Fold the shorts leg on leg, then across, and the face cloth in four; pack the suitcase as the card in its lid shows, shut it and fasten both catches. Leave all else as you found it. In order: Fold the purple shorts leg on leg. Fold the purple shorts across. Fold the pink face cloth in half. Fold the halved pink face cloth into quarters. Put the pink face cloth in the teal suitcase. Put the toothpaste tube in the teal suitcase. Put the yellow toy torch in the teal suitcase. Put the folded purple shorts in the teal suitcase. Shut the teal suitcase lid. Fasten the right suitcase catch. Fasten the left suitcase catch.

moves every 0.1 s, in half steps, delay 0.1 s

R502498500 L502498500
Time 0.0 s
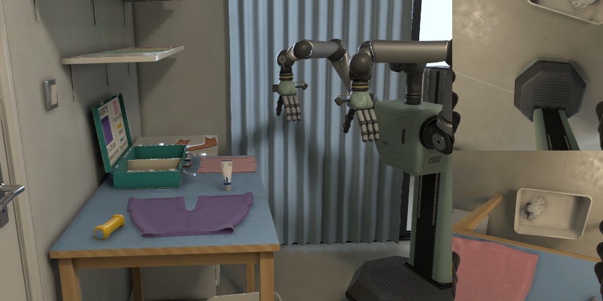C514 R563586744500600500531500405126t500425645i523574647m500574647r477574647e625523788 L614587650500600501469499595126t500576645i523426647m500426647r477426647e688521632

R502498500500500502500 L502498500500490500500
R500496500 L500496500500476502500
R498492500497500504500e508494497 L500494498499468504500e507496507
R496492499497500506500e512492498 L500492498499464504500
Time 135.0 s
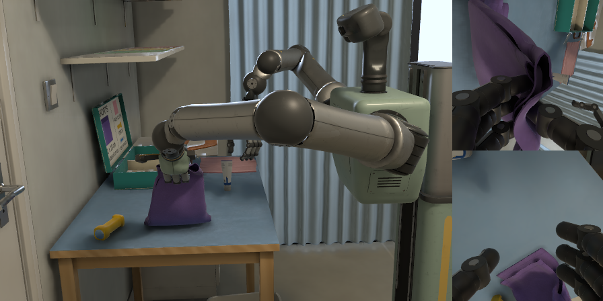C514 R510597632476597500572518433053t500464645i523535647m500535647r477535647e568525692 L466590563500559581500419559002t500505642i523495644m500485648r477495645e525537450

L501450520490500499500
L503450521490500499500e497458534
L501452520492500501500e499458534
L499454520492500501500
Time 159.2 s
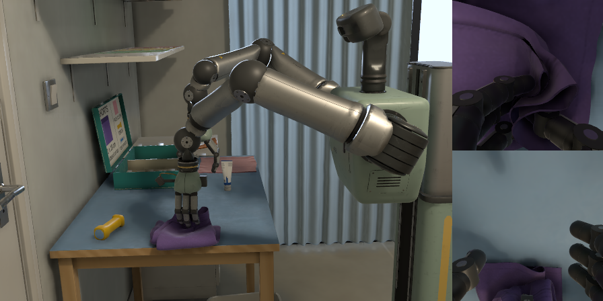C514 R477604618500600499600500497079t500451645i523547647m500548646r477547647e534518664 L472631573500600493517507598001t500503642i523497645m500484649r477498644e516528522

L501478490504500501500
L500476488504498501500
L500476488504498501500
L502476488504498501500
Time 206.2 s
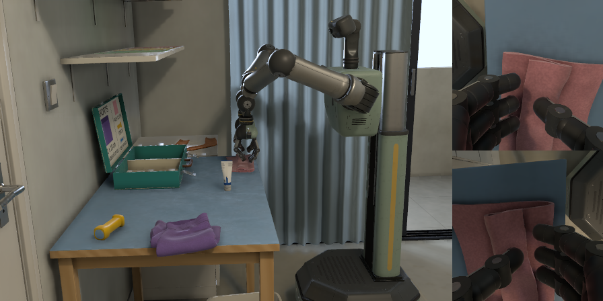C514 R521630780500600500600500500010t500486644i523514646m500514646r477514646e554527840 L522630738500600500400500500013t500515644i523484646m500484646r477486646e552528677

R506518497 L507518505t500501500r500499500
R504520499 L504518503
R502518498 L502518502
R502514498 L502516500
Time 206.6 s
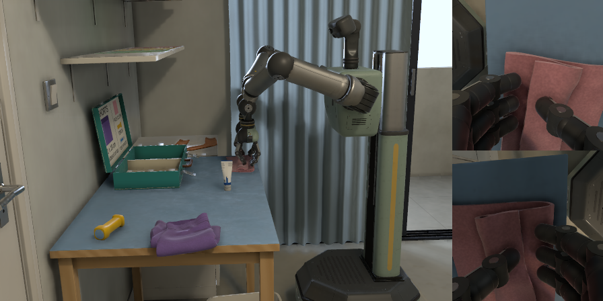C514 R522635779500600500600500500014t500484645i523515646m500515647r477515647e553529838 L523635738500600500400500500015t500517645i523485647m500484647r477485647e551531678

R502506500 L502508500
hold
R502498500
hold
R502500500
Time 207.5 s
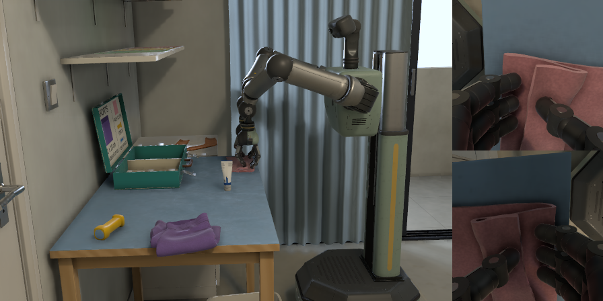C514 R522637779500600500600500500014t500484645i523515646m500515647r477515647e552530838 L523637739500600500400500500015t500517645i523485647m500484647r477485647e550532678

hold
R502502500 L502504500
R502504500t500499501 L502506500
R502504500
hold
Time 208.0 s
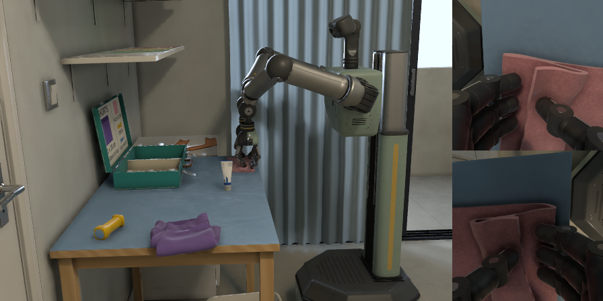C514 R522637779500600500600500500014t500483645i523515646m500515647r477515647e552531838 L523637739500600500400500500015t500517645i523485647m500484647r477485647e550532678

Lt500501501
Rt500499500 Lm500501500
Ri500500501
R502504500
R502508500
Rt500498500 Lr500501500
Li500500499m500500499
Rt500498501
Rm500500499
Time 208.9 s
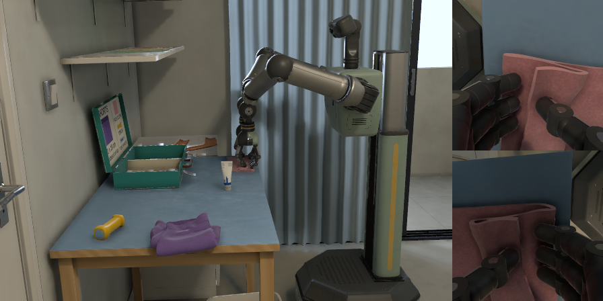C514 R522638779500600500600500500014t500483644i523515647m500515647r477515647e552531838 L523637739500600500400500500014t500517645i523485646m500485646r477485647e550532678

Rt500496501i500502500m500503499r500503500 Lt500503500i500498500m500498500r500498500
R498504500t500495501i500503500r500504500 L498504500t500504500i500497501m500497501r500497500
R496504499m500503500 L496504499i500498501m500498501
R494504501t500492501i500506500m500506501r500506500 L496502499t500508501i500496501m500496501r500494500
R494504501m500505501r500504500 L496502499t500507501i500498500m500498500r500496500
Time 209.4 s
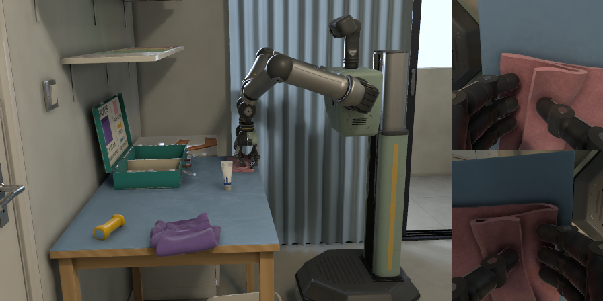C514 R521638779500600500600500500016t500483644i523517647m500517646r477517646e552531838 L522637739500600500400500500017t500517644i523483647m500483647r477483647e550533678

R496504499t500488502i500508500m500508501r500508500 L494502499t500510501i500494500m500494500r500493500
R496504499t500490502i500505500r500505500 L494502499t500507501i500496500m500496500r500496500
R496504501t500486502i500508500m500510501r500508500 L494502499t500510501i500493500m500493500r500493500
R496504501m500508501 L496502499r500495500
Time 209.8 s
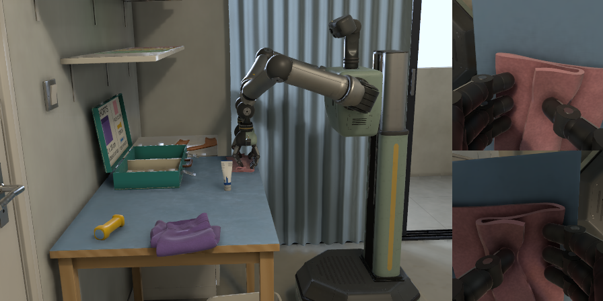C514 R520638779500600500600500500026t500478644i523523646m500522646r477523646e552531837 L521637739500600500400500500027t500523645i523479647m500479647r477477646e550533678

R496504499t500484501i500509500m500511500r500509500 L496502499t500512501i500492500m500491500r500492501
R496504499i500507501m500509501r500506501 L496502499m500493500r500494500
R496504501t500484501i500509501m500512501r500509501 L494502499t500512500i500491500m500491500r500491500
R496504501t500486501i500508501 L494502499t500510500m500493500
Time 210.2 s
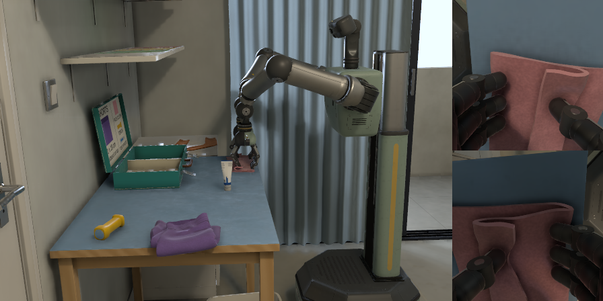C514 R518638779500600500600500500042t500469645i523529646m500529646r477530646e552532837 L519637739500600500400500500041t500530645i523471646m500472646r477472646e550533679

R496504501t500485500i500510500m500511500r500508500 L494502499t500512500i500491500m500491500r500490501
R496506499t500486500i500509500m500511500r500507500 L494500499t500512500i500495500m500495500r500491501
R498506500t500488499i500509500m500511500r500507500 L496500499t500511500i500498500m500498500r500493500
R498504500t500489499i500510500m500511499r500508499 L496500499t500511499i500499500m500498500r500498500
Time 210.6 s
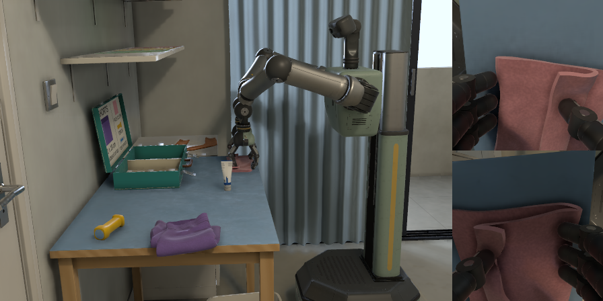C514 R517638779500600500600500500060t500459645i523536646m500537646r477537646e551532836 L518637739500600500400500500059t500540644i523463646m500464646r477462647e550533679

R498504500t500494500i500504500m500505500r500503500 L494500499t500508500m500499500r500501500
R498504500t500502500i500500501m500499500r500499500 L494500499t500508500i500497500m500497500r500499500
R498502502t500507501i500497501 L496500497r500499500
R496502501t500509500i500495500m500495500r500496500 L496500497t500506500i500495500m500495500r500497500
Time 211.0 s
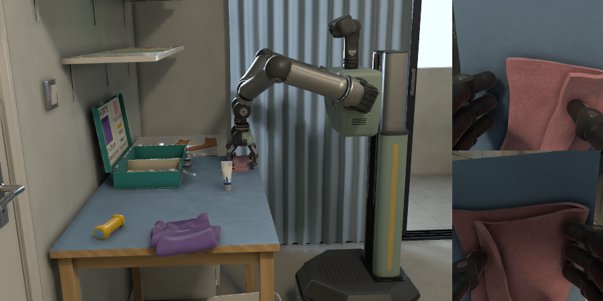C514 R516638779500600500600500500070t500454644i523541646m500542646r477540646e551532836 L517637739500600500400500500068t500547644i523462646m500462646r477461647e550533680

R494502501t500506501i500497500m500497501r500498501 L494500499t500504500r500497500
R494502501t500501500i500501500m500500501r500502501 L494500499t500504500i500496500m500495500r500496500
R496502501t500495500i500506500m500505500r500507500 L496500499t500504500i500496500r500496500
R496502501t500493500i500506500m500505500r500507500 L496500499t500503500
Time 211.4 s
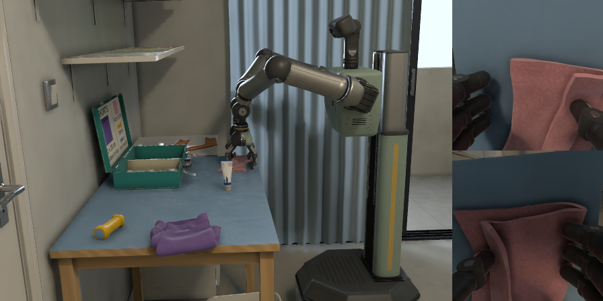C514 R515638779500600500600500500063t500459645i523540646m500541647r477539647e551532835 L516637739500600500400500500075t500550644i523457646m500457646r477457647e549533680

Rt500494500i500506500m500505500r500507500
Rt500497500r500506500 L500500500t500501501
Ri500504500 Lt500500501
Rr500504500
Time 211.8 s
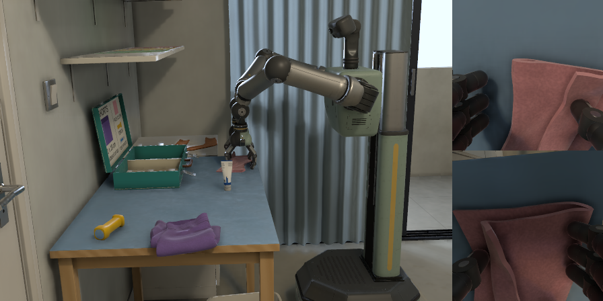C514 R514638779500600500600500500074t500454645i523545646m500545646r477545646e551532835 L515637739500600500400500500077t500550645i523455646m500456646r477455647e549534680

Lt500499500
R502498500r500502500 L502498500t500499500
R502492500i500502501 L502494500t500498500
R502486500r500501500 L502492500
R500484500r500499500 L502492500t500498500i500502500m500502500r500502500
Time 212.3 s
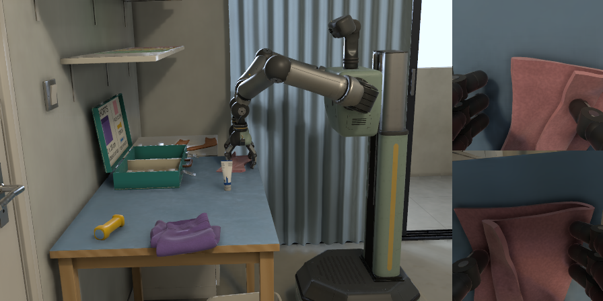C514 R514637779500600500600500500075t500454645i523547647m500546646r477547646e551532835 L515637739500600500400500500075t500548645i523455646m500456646r477455647e550533680

R500484500i500498500m500499500r500498500 L502492500t500495500i500503500r500503500
R500484498t500502500i500499499m500498500 L500490500t500496500i500502500r500502500
R500484498t500503500i500496499m500496500r500495500 L500490500t500499500
R500486498t500504500i500495500m500495500r500495500 L500492500t500497500i500504500m500505500r500504500
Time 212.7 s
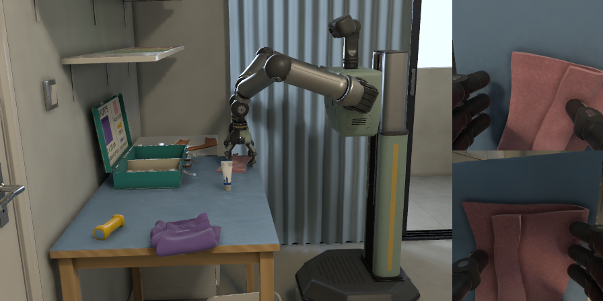C514 R514634779500600500600500500073t500454645i523546647m500545646r477546646e552530835 L515635739500600500400500500070t500545645i523457646m500457646r477457647e550532680

R503488496t500504500i500495500m500495500r500495500 L500492500t500495500i500505500r500505500
R503490496t500502500i500499500m500499500r500499500 Lt500494500i500505500m500505500r500505500
R505494495t500507500i500496500m500497500r500497500 L500494500i500505500m500505500r500505500
R505498493t500502500i500497500m500497500r500497500 L498496500t500494500i500505500m500505500r500505500
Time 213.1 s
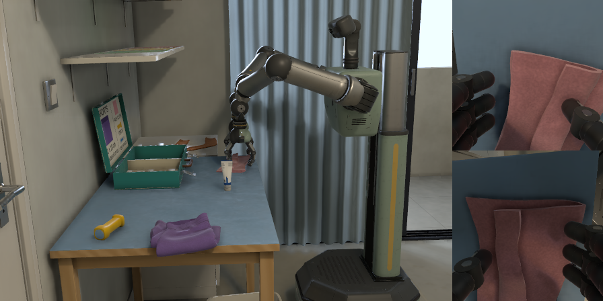C514 R514632778500600500600500500065t500458645i523542646m500541647r477541646e552529835 L514634739500600500400500500061t500541645i523462646m500462646r477462647e550532680

R509500491t500505500i500495500m500495500r500495500 L498498500i500505500m500505500r500505500
R513498490t500505500i500495500m500495500r500495500 L496500499t500494500i500505500m500505500r500505500
R518498486i500495500m500495500r500495500 L494498499t500495500i500505500m500505500r500505500
R518498486t500505500i500495500m500495500r500495500 L494498499t500494500i500505500m500505500r500505500
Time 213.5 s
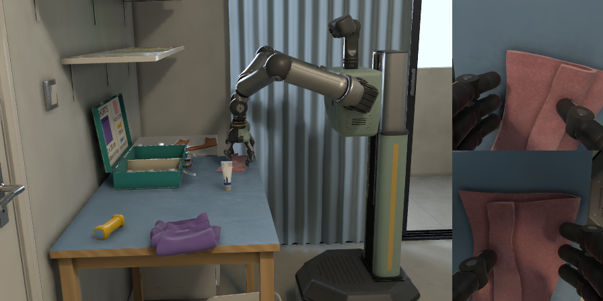C514 R516632775500600500600500500054t500464645i523536646m500535647r477536646e552529834 L513634738500600500400500500049t500535645i523468647m500469646r477468647e550532681

R514500488t500505500i500495500m500495500r500495500 L496498499t500495500i500505500m500505500r500505500
R511500491t500505500i500495500m500495500r500495500 L498500500t500494500i500505500m500505500r500505500
R507500495t500505500i500495500m500495500r500495500e499496490 Lt500495500i500505500m500505500r500505500e499498504
R502502498t500505500i500495500m500495500r500495500 L502502500t500494500i500506500m500504500r500505500
